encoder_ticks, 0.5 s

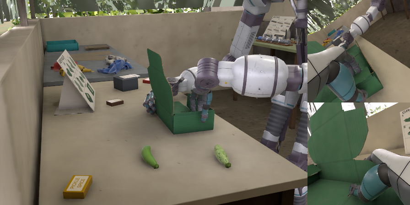R joints 5 25 1 92 101 -33 -31, 616 -258 795, 34 77 -54, 91 -14 38, 31, tips 33 40 151, 30 92 155, 6 91 154. L joints 53 30 -53 87 93 -77 -73, 590 19 851, -7 -16 -98, 34 92 -18, 55, tips 22 -22 153, 30 -95 155, 6 -99 154. Torso joints 547. Base. Camera 1411 1058 1285, -48 -83 -28, -86 51 -3
2100,2331,2056,3098,3201,1673,1695,31,33,40,151,30,92,155,6,91,154,2645,2393,1444,3039,3111,1173,1220,55,22,-22,153,30,-95,155,6,-99,154,547,0,0,2048

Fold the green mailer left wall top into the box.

2100,2326,2058,3092,3203,1669,1679,60,17,12,153,30,93,155,6,94,154,2660,2398,1403,3093,2991,1207,1320,32,22,-30,152,30,-88,154,6,-94,153,546,0,0,2048
